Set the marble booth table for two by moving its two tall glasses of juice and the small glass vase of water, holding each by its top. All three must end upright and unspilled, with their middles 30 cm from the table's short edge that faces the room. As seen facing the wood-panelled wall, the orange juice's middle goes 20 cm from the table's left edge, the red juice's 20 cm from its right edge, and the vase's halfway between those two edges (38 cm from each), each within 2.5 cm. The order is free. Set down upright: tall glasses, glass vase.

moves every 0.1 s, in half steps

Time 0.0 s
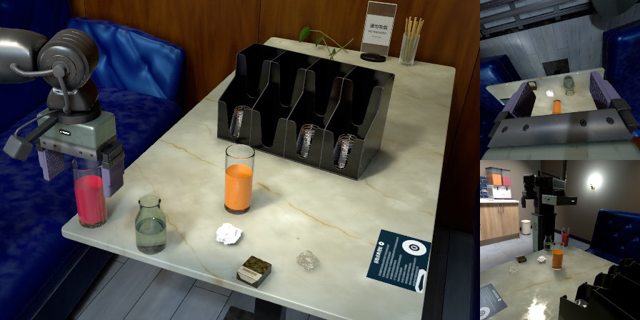C531 R450617427500600500407500537094e425569428

hold
B500496500
B500487500
B500474500
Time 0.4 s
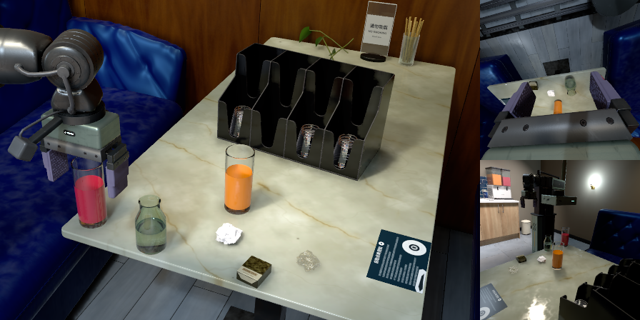C531 R453617426500600500407500537094e427569427

B500461500
B500451500
B501444500
B501439501
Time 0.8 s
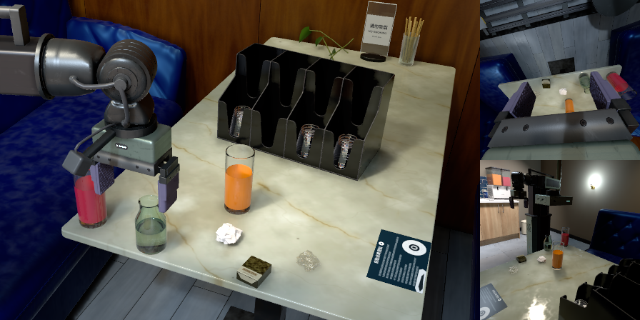C531 R474617418500600500407500537094e446569420

B500437501
B500439500
B500443500
B500450500
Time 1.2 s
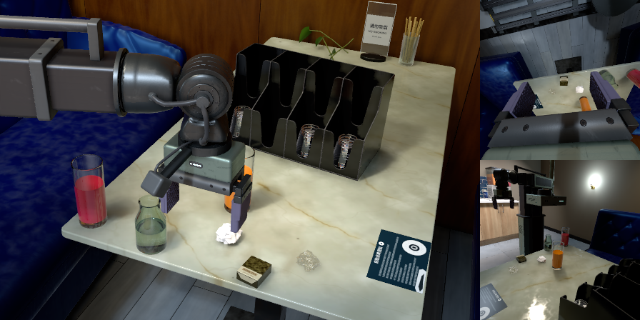C531 R499618408500600500407500537094e471569410

B500458500
B500469500
B501482500
hold
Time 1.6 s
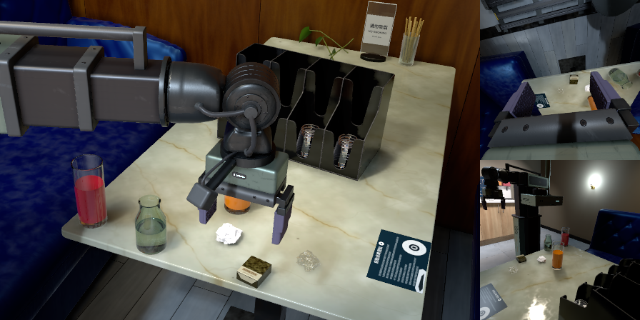C531 R510618404500600500407500537094e485569405

hold
hold
hold
hold
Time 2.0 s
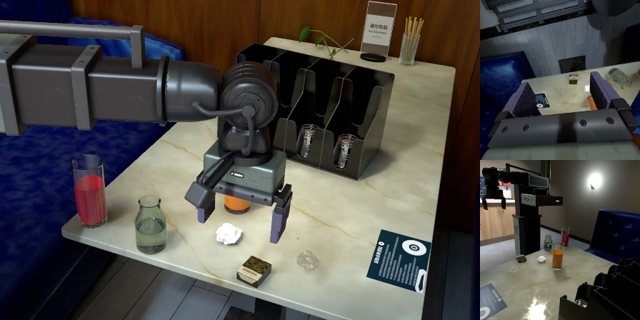C531 R509617404500600500407500537094e484569405

hold
R500502500
R500512500e500510500
R500526500e500526500
R500540500e500538500
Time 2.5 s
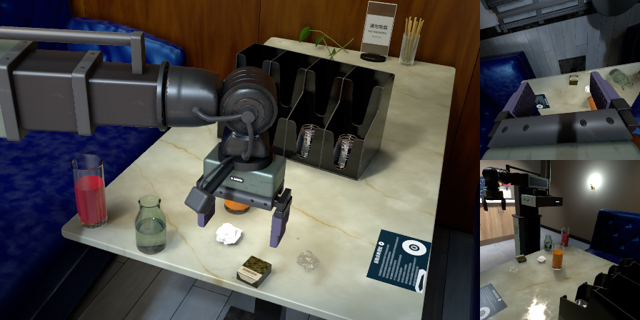C531 R509620404500600500407500537094e484571405

R500552500e500544500
R500558500e500544500
R500556500e500544500
R500558500e500544500
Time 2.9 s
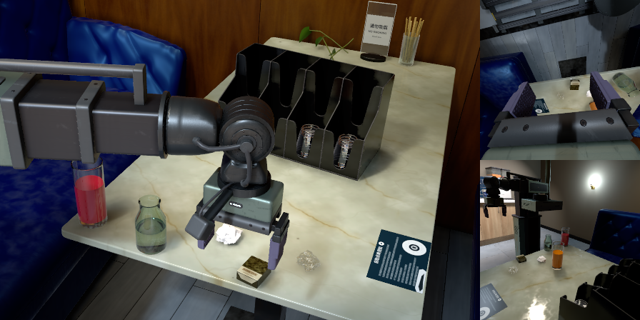C531 R509630404500600500407500537094e484581405

R500556500e500544500
R500556500e500544500
R500550500e500544500
R500538500e500538500
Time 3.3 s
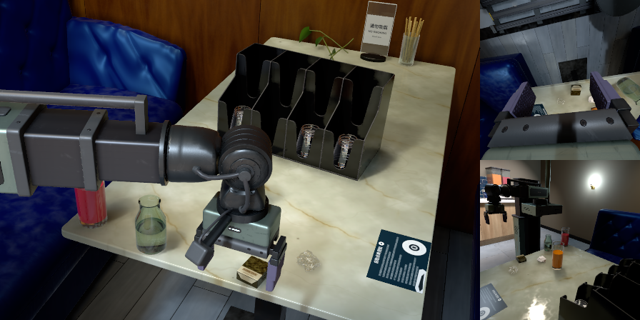C531 R509640404500600500407500537094e484591405

hold
hold
hold
hold
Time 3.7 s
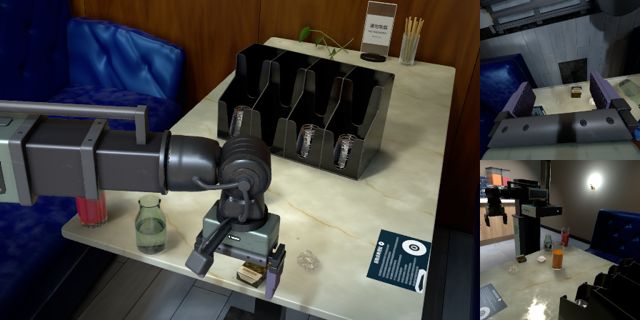C531 R509642404500600500407500537094e484594405

R500500502
R501500515
R501500531
R502500554
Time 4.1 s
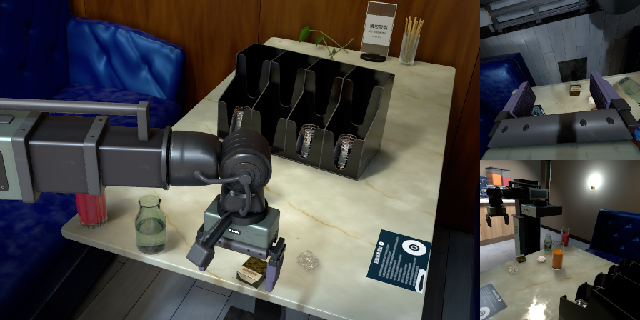C531 R509642409500600500407500537094e485594408

R502500574
R501500588
R501500597
R502500603
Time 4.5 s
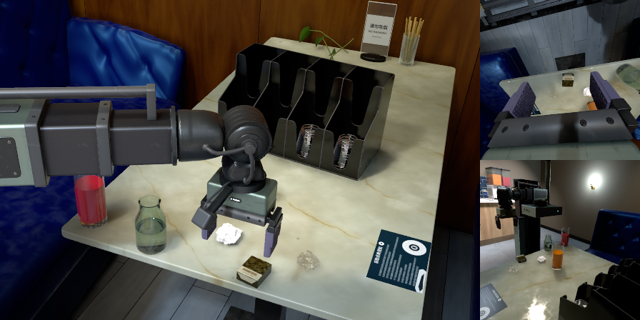C531 R510642429500600499407500537094e485594423

R504500603
R504500603
R502500603
R502500603
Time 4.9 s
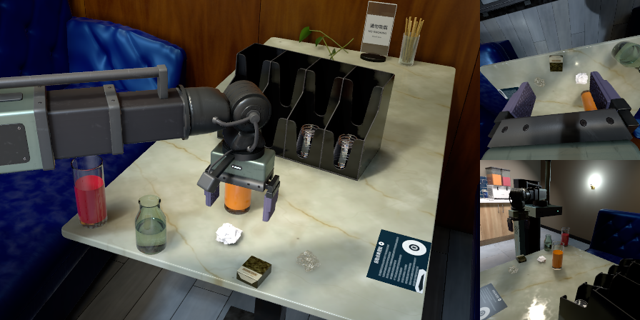C531 R510642452500600499407500537094e486594442

R504500601
R504500601
R502500601
R502500603
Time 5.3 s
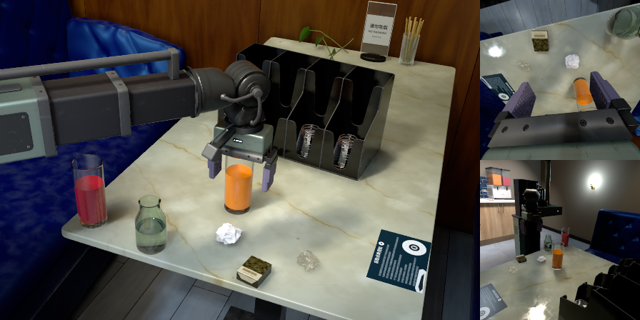C531 R511642474500600499407500537094e488594461

R504500603
R504500603
R502500601
R502500593
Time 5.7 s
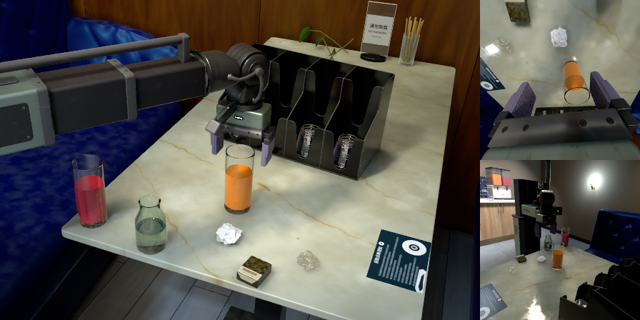C531 R511642496500600499407500537094e490594480

R502500582
R502500566
R503500550
R503500533
